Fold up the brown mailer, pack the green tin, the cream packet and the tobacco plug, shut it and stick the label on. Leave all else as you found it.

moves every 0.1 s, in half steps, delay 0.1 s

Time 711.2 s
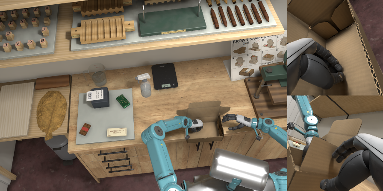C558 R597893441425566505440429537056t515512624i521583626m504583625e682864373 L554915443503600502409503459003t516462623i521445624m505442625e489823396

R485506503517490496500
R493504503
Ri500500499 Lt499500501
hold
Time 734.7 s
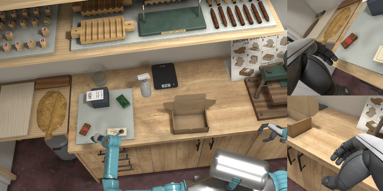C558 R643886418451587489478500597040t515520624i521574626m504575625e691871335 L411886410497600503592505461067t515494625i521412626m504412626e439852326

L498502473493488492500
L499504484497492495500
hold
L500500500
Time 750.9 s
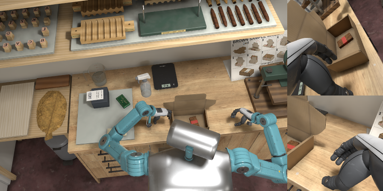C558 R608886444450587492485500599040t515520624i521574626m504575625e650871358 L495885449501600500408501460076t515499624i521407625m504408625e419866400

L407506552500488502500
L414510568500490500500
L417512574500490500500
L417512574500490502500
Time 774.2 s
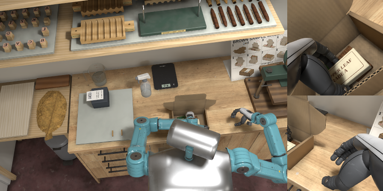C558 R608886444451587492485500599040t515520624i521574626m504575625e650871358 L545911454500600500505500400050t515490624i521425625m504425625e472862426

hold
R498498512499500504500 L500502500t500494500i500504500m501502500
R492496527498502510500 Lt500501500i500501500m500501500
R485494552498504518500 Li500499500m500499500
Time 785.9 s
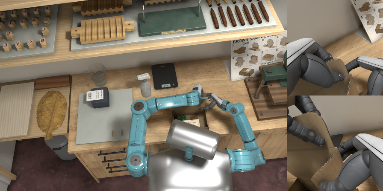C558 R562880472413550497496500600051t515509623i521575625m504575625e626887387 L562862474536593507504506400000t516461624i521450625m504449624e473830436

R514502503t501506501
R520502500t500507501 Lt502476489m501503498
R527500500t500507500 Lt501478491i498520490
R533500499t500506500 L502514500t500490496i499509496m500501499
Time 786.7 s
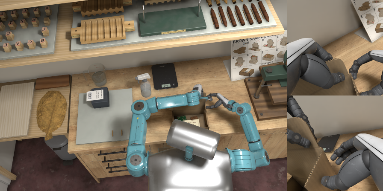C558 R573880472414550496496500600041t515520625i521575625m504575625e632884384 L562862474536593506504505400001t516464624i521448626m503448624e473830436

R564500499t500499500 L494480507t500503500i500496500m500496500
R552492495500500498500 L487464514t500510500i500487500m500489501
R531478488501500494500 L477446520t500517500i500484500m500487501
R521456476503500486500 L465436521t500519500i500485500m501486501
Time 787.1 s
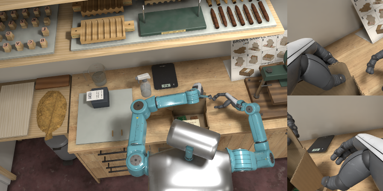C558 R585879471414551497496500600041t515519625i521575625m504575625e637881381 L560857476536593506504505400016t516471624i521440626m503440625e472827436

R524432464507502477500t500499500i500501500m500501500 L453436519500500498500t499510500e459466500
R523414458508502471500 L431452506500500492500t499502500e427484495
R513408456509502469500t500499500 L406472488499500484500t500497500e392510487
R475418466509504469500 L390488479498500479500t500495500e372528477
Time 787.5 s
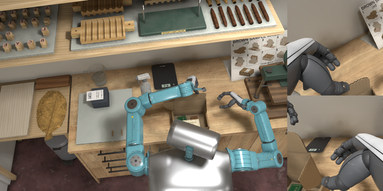C558 R590864464424565500497495600043t515518625i521576625m504576625e647870380 L548845478540592506504505400040t515483624i521428626m504429625e457824435

R427442478509504469500 L387498474498502479500t500496500e371536464
R400456491509502469500 L389498474498502479500e373534451
R393462494508502471500 L389498472498500479500
R391466493508502471500 L389504474499500477500
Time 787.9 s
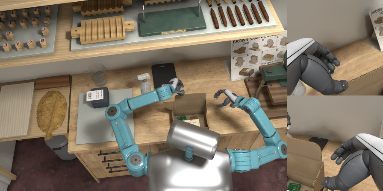C558 R575853460441580507498490599043t515518625i521576625m504576625e645863397 L525843473553584506504504400036t515479624i521428626m504428625e430831425

R389464493508502471500 L390512481499500477500
R387464494508502471500 L395532494499502477500
R387466492510502471500e391434610 L402552508498502479500
R389468495510502471500e400404593 L406566517498500479500
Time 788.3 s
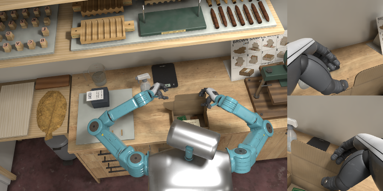C558 R552846459459590513497485599043t515518625i521576625m504576625e625853423 L503847470567574505504503400035t515479624i521428626m504428625e410838406

R392470499509502469500e404382578 L412570520498500479500t500501500i501499500m500498500
R413484524499502475500e426394550 L431578526499500477500t500502500i501498500m500497500
R441500555484500486500e452430525 L458588536499500475500i500498500
R472510566480500496500e473470511 L495592542499500477500
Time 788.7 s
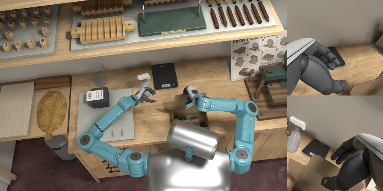C558 R531842464479597513496486599043t515518625i521576625m504576625e609832435 L486865476579561504504501400039t515480624i521426626m504426625e404843393

R491512553484500499500e485490505 L527588545498500479500
R498508530 L535566536499500484500
R500502510498498502500 L526544522500498490500
L514524511501498494500
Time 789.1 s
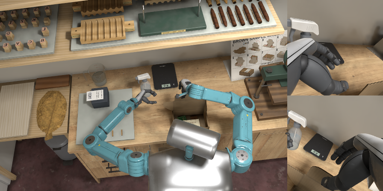C558 R530843471480598506495493600043t515518625i521576625m504576625e607831435 L491878483586551503504500400040t515480624i521426626m504425625e410853398

R502500500500500502500
hold
hold
hold
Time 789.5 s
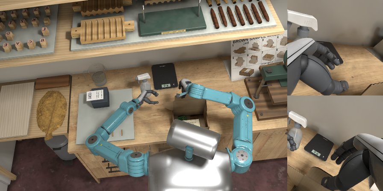C558 R530843471479598505495493600043t515518625i521576625m504576625e607831435 L493880484587550504505500400040t515480624i521426626m504425625e410854398

R498510500 L502500500
R496522501498498500500 L504500501
R491540502 L510500500
R489556502498498500500t500503500i500498500m500497500 L514500501
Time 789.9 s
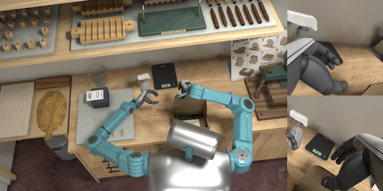C558 R529849471479598504494494600043t515518625i521576625m504576625e607833435 L494880484586550504505500400040t515480624i521426626m504425625e411854399

R488562499t500506500i500495500m500495500 L518500502500498500500e506498509
R488560499m500495500 L522500503
R490546498t500505500i500495500m500495500 L526500501
R492532498t500504500i500495500m500495500 L526500501
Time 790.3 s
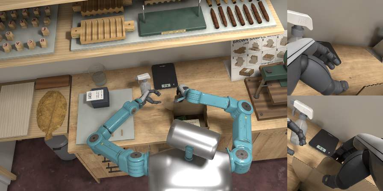C558 R527860471479598504494495600032t515523625i521571625m504571625e607840434 L498880485586550505506500400040t515481624i521426626m504425625e413855401

R496516499t500504500m500495500 L526500501
Rt500505500i500495500m500495500 L526500501
Rt500505500i500495500m500495500 L524500501
Rt500505500i500495500m500495500 L524500501
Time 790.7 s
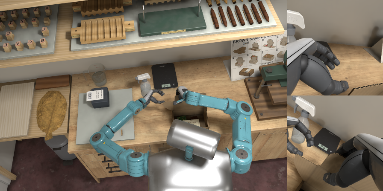C558 R526862471479598504494495600021t515529625i521565625m504564625e606842434 L504880485586550505506500400040t515481624i521426626m504425625e416857403

Rt500505500i500495500m500495500 L520500500
Rt500505500i500495500m500495500 L516500499
Rt500505500i500495500m500495500 L510500500
Rt500505500i500495500m500495500 L508500500
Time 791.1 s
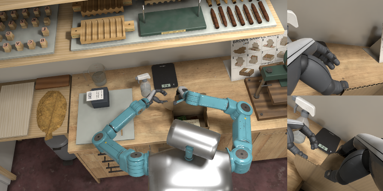C558 R526862471479598504494495600009t516535625i521559625m504558625e606842434 L507880485586550505506500400040t515480624i521426626m504425625e418859404

Rt500505500i500495500m500495500
Rt500505500i500495500m500495500
Rt500505500i500495500m500495500
Rt500510496i499494497m500497498
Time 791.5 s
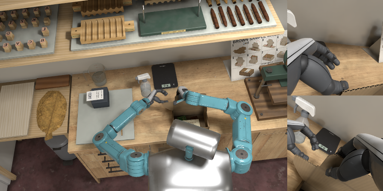C558 R526862471479598504494495600000t516538625i522554626m504553626e606841434 L508880485586550505506500400040t515480624i521426626m504425625e418859405

Rt502521491i499488494m500494496
Rt503529485i498483491m500492494
Rt503527487
R500500502t503527487i497482492m501490495 L498500498
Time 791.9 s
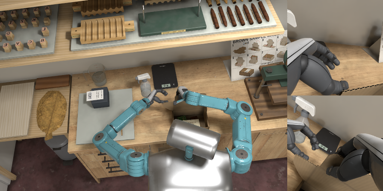C558 R526862471479598504494495600000t516541624i524553625m504553625e606842434 L508880485586550505506500400040t515481624i521426626m504425625e418859405

R501504504 L500500492
R500508508 L499500484
R500514508 L499500475
R501514506 L498500473
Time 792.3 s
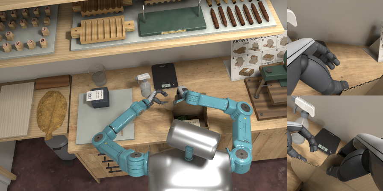C558 R526862472479598505494494600000t515541624i519553625m505553625e606842434 L507880482586550505506500400040t515480624i521426626m504425625e417860402

R502514502 L498500471
L501502465
L508502463
L516502463
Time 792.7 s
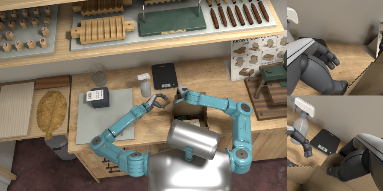C558 R526862472478598505494494600000t515541624i519553625m505553625e606842434 L508880473586550505506500400038t515479624i521426626m504425625e414862398

L526500465
L533500470t500503501
L538500475e518520504
L542500486t500497501i500506500m500505500e522520511
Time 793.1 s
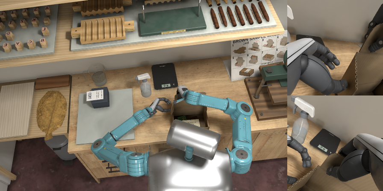C558 R526862472478598505494494600000t515541624i519553625m505553625e606842434 L513880468586550505506500400038t515479624i521426626m504425625e416866396

L539502498e527520516
L536502506t501495500i500506500m500505500e529518516
L533500507t501493500i500502500m500505500e527514516
L529500506i500501499m500501500e523512515
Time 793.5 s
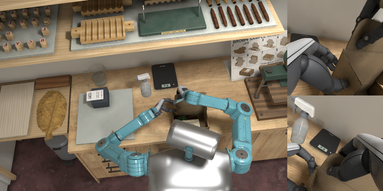C558 R526862472479598505494494600000t515541624i519553625m505553625e606842434 L520880468586550505506500400030t514475625i521430626m504430626e422869399

L523500507t501493499
L519500508i500506499m500503499
L515500507t502493498i500509499m500505499
L513500507t502495498i500506499m500503499
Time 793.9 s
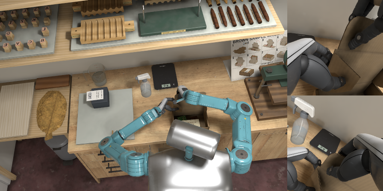C558 R526862472478598505494494600000t515541624i519553625m505553625e606842434 L524880469586550505506500400021t514469624i521434625m504433625e425871402

R502514500 L513500507t502495498i500504499m500502499
L511500506t501495499i500504499m500502500
L507500506t501495499i500504499m500502500
L505500505t501495499i500504499
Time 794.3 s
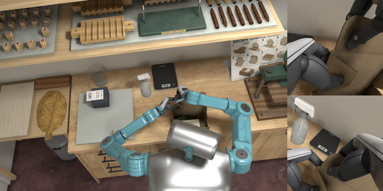C558 R526862472478598505494494600000t515541624i519553625m505553625e606842434 L526880470586550505506500400014t514465623i521437624m504435625e427872403

L505500505t502494499i500505499m500502500
L505500505t502493498i500505499m500502499
Lt502493498i500505499m500502499
Lt502493498i500506498m500503499
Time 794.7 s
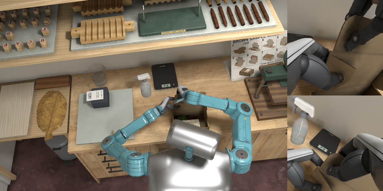C558 R526862472478598505494494600000t515541624i519553625m505553625e606842434 L527880471586550505506500400007t515461622i521440624m504438624e428872403

Lt501493498i500506498
Lt501493498i500507498m500502500
Lt501493498i500508498m500503500
Lt501492497i499509497m500503499
Lt501490497i499510497m500504499
Lt502489496i499511496m500504498
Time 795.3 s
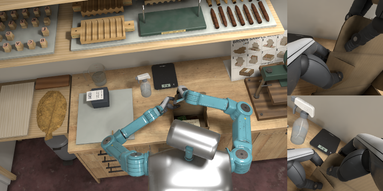C558 R526862472478598505494494600000t515541624i519553625m505553625e606842434 L527880471586550505506500400003t515459622i521441624m504440624e428872403

Lt501491497i500508498m500503499
Lt501497499i500503499m500501500
Lt500501500i500499500m500499500
Lt500502500i500498500m500498500
Lt500502500i500498500m500498500
Lt500502500i500498500m500497500
L500502502t501508500i500494500m500494500
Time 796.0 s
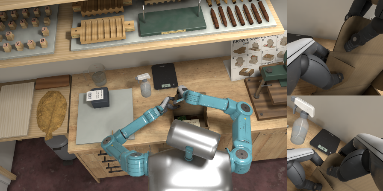C558 R526862472478598505494494600000t515541624i519553625m505553625e606842434 L527880471587550505506500400009t514462622i521438624m504438624e428872403

Rt502526488i500482491m500491496 Lt501518501i500486500m500488500
Lt502521501i500488501m500490501
Lt502519501i500493501m500493501
Ri498484492m500492496 Lt501513501
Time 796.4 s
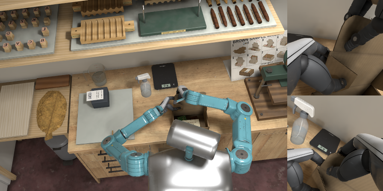C558 R526862472478598505494494600000t515541624i522552625m504553625e607842434 L527880471586550505506500400040t515481624i521426625m504427625e427872403

Lt501508500
Lt500503500
Ri502480490 L499500504t500499500
L495500503500502500500t500496500
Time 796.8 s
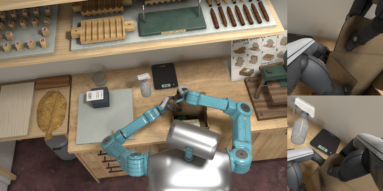C558 R526862472478598505494494600000t514541624i517553625m503553625e606842434 L527880471586550505506500400051t515491624i521425625m504425625e427872403

L489502502t500494500
Ri499483492 L485502501t500493500
L480502498t500494500
L474500497t500494500
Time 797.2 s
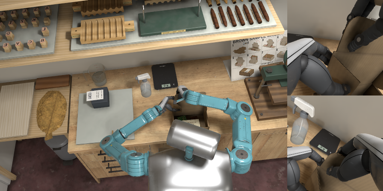C558 R526862472478598505494494600000t515541624i520553625m503553625e606842434 L524880471587550504505500400046t515486624i521425625m504425625e425870402

Ri500482491 L468500495t500495500
L462500494
L456500495
L450500495t500500501
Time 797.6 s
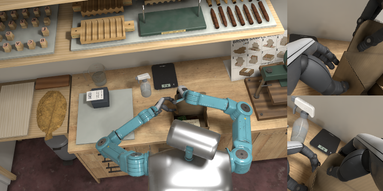C558 R526862472478598505494494600000t515541624i519553625m503553625e606842434 L517880469587550504505501400041t516481624i521425625m504425625e418867398

L440502495t500501500
L435504496500502502500t500498500i500503500m500502500
L449512508500510502500t500495500i500505500m500505500e464442496
L465520521499518504500i500505500e477434522
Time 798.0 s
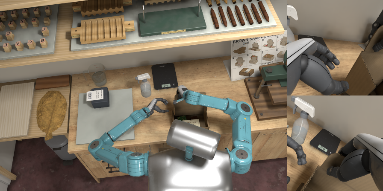C558 R526862472478598505494494600000t514541624i519553625m503553625e606842434 L505880468586551503503501400039t516480624i521427626m504426625e410858394

L469526532499518506500t500497500i500502500m500501500
L476530538501520506500t499500500i500501500m500501500
L503544546500528508500t500497499i500503499m500501500
L533556548502536509500t499500500i500501500m500501500
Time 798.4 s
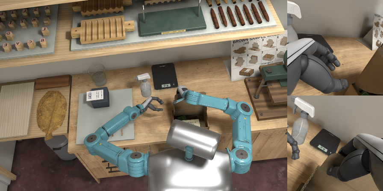C558 R526862472479598505494494600000t514541624i519553625m503553625e606842434 L499887475584554491489500401032t515477624i521430625m504429625e412853402

L560562545502538509500i500499500
L576558537502534509500t500501500i500499500m500501500
L590548521501520504500
L592536507
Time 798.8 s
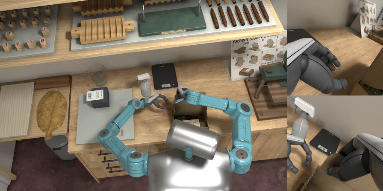C558 R526862472479598505494494600000t514541624i519553625m503553625e606842434 L512899482576558471464500407031t515476624i521431625m504430625e431863414

L584526497
L569516494
L544508493
L522504494
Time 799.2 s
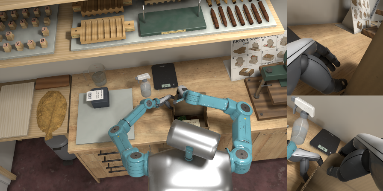C558 R526862472479598505494494600000t514541624i519553625m503553625e606842434 L528903481575558470463500407030t515476624i521431625m504431625e439865417

L507502495
hold
hold
R503508497508502500500 Lt501501501
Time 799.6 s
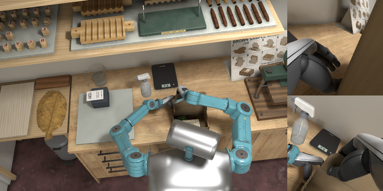C558 R526862472479598505494494600000t514541624i519553625m503553625e606842434 L530904481575559470464500407029t514475624i521431625m504431625e439865417

R504502493518504500500t501526487
R504502491529504500500
R504504491535502501500 Lt501502500
R502506490536500502500e516514491
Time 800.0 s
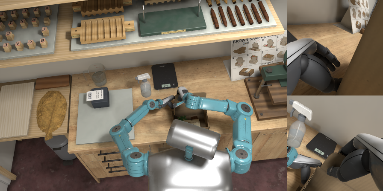C558 R526862471478595523496475597000t514541624i519553625m503553625e608844433 L530904481575559470463500407029t515475625i521431625m504431625e439865417

R502506490538500502500e514514491
R502508492538500502500t502524489i500480491e512518490
R500508492538500502500e508520491
R500510492538500502500
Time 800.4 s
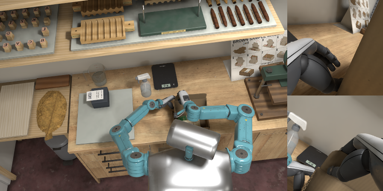C558 R527862471477586545496453588000t514542623i521554625m503553625e611848431 L530904481575559470464500407029t516475624i521431625m504431625e439865417

R499512494538500502500i498482492
R499512494538500502500 Lt500503500
R499514496538500502500
R499516496539500500500t499525488i495485493 Lt500503501
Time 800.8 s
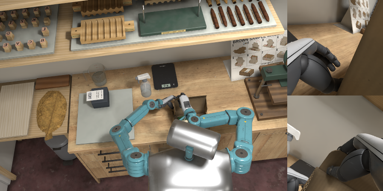C558 R527863470476568569498428570000t516541624i526553625m503553625e612853429 L530904481575559470464500407029t515475624i521431625m504431625e439865417

R499516496539500500500e500522492
R499518496539500500500e498520491 Lt500503501
R497518495539500500500t500524489i495483492m502490495e496522491
R497520495539500500500e492524490 Lt500503500
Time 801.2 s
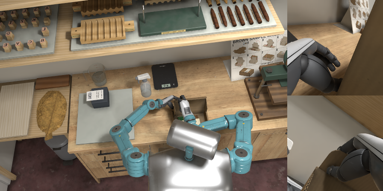C558 R527864469476549584498414550000t515542623i524554626m503554626e612858427 L530904481575559470463500407030t515476625i521431625m504431625e440865417

R498522498539500500500e490522492
R500522500539500500500e489522494
R500524502539500500500e485520495
R497524503539500500500
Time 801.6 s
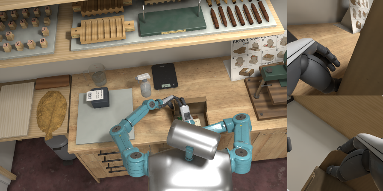C558 R527866468475523594500403524000t516542623i525554626m504554626e609862425 L530904481575559470463500407029t515475625i521431625m504431625e439865417

R497526503537500500500m500488493
R497528505533500501500
R497530505527498500500t500522490i494481491 Lt501503500
R496528507515500497500
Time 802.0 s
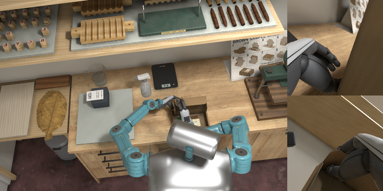C558 R527868469475497597502400497000t516543623i525555626m502555626e605866424 L530904481575559470463500407029t515475624i521431625m504431625e440865417

R496526509505500497500
hold
hold
R498516502
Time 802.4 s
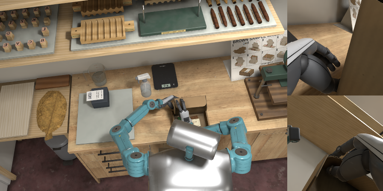C558 R527869470475491596501400491000t515542624i527553625m502555625e604866424 L530904481575559470463500407029t515475624i521431625m504431625e440865417

Rt501518492i493485493m503490495
Rt500506498i497495499m501497499 Lt501504500
Rt500499500i501500500m499500500
Rt501498500i504500499m499500499
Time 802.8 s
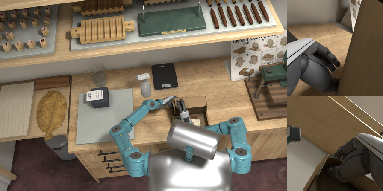C558 R527870470475491596501400491000t515542624i524556627m502557627e604867424 L530904481575559470464500407029t515475624i521431625m504431625e440865417

Rt500497500i502499498m500499498 Lt501504501
Rt500496500i501499498m500499498
R500506502t500493501i499502499m501502499 Lt500504501
Rt500488501i498507499m501507499
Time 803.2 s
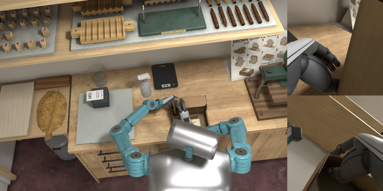C558 R527871470474492596501400492007t515539624i528560626m501561626e604867424 L530904481575559470463500407030t515476624i521431625m504431625e440865417

Rt500484501i494513499m502512499
Rt500482500i494517498m502513498
Rt500484500i494518498m503516498
Rt500486500i494514498m502510500
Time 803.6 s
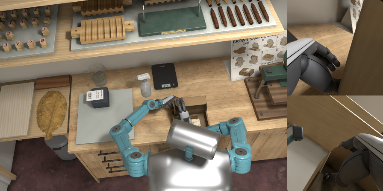C558 R527871470474493596500400493039t515522624i522578625m503575625e604867423 L530904481575559470463500407031t515477625i521431625m504431625e439865417

Rt500489500i495508499m501504501
Rt500491499m500499501 Lt500502500
Ri498499500
Ri500497501
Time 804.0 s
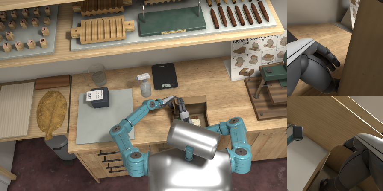C558 R527871470475493596500400493060t515510624i517589623m504582625e604867423 L530904481575559470463500407030t515476625i521431625m504431625e439865417

Rt500504501i503496502
Rt500510501i504493502m500498500
Rt500510500i503493501 Lt500502500
hold
